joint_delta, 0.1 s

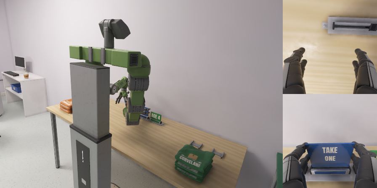R joints -49 14 9 60 80 56 -12, 618 132 96, 99 1 -16, 1 -100 0, 113, tips 19 -64 148, 18 65 148, -18 65 148, -18 -64 148. L joints 18 11 63 25 130 132 -157, 542 358 105, -10 -1 -99, 1 -100 0, 126, tips 19 74 147, 18 -74 147, -18 -74 147, -18 74 147. Torso joints 733. Base. Camera -680 -797 733, 77 57 -29, 61 -79 6

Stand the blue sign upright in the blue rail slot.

R499503498497497501503485t500529502i500458501m500456501r500543501 Lt500499500i500500500m500501501r500499500 B500500500
